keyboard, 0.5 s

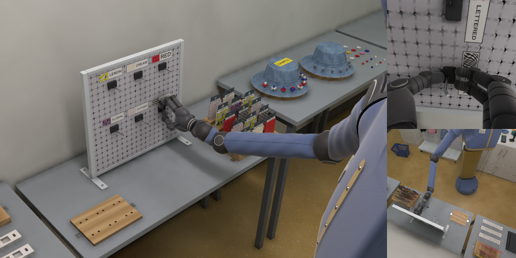R -83 1099 1803, -69 3 72, -3 -100 1, 20, tips 0 -26 160, 15 17 161, -15 16 161. Base. Camera 2076, 3 56 83, 100 -5 0

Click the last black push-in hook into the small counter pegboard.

> d28 s29 z15 thumb 0 -16 4 index 0 19 4 middle 0 19 4
